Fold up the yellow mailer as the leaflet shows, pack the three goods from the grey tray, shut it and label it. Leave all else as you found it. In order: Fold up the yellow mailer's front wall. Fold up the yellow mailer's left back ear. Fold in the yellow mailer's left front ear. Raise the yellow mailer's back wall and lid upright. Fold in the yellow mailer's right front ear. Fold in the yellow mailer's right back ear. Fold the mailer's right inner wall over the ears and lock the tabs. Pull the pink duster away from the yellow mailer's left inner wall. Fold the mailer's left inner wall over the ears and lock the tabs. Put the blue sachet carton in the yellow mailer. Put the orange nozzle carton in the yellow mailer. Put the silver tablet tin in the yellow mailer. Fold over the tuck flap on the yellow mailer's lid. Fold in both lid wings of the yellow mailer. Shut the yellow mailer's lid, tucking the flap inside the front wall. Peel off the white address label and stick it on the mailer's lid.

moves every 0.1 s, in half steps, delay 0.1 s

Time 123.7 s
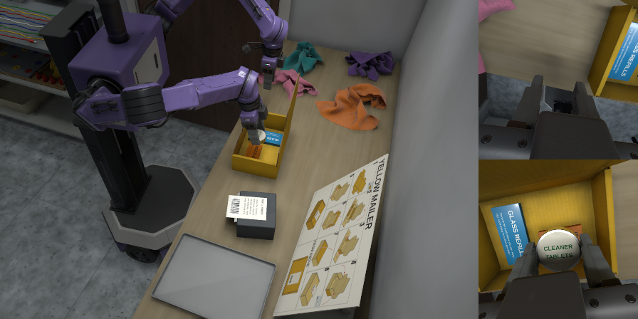C550 R518716459523597493473500404055e448636407 L528708518500600500473500404040e477627579

R528508490
R545514483
R554522481
R549540484e529536507
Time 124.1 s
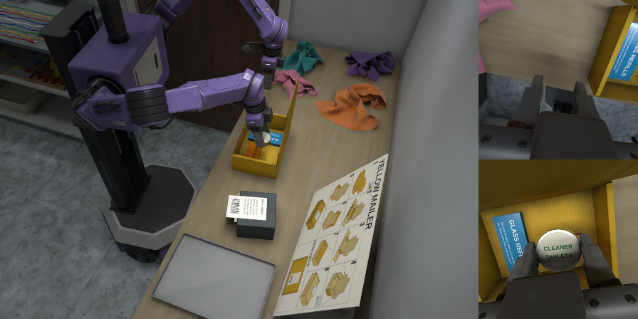C550 R523718457523597493473500404055e449638408 L528708518500600500473500404040e477627579

R537558488e528540504
R519576493e527544502
R507584498
R500574500
